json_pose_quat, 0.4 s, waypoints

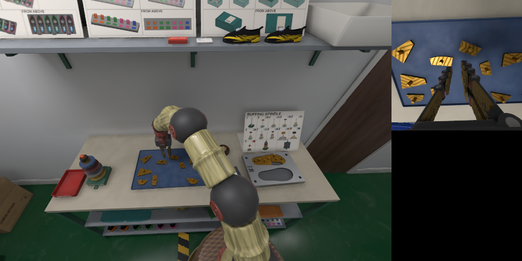R 691 169 95, -1 -1 -100, -23 -97 1, 21. Base. Camera 56 169 950, 67 -21 -72, -30 -95 0
{"arm": {"position": [0.691, 0.169, 0.095], "rotation": [0.004, 0.993, -0.116, -0.004], "gripper": 0.021}, "base": [0.000, 0.000, 0.000]}

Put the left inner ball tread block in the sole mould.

{"arm": {"position": [0.705, 0.214, 0.067], "rotation": [-0.002, 0.999, -0.044, -0.001]}}
